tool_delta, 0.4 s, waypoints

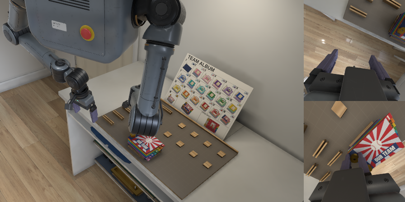R 40 981 1080, 0 100 0, 12 0 -99, 24. L -218 888 1048, 9 99 14, 83 0 -56, 94. Base. Camera 1053, 5 60 80, 100 -8 0

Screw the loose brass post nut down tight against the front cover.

R501500500501500581512 L500500500 B500500500
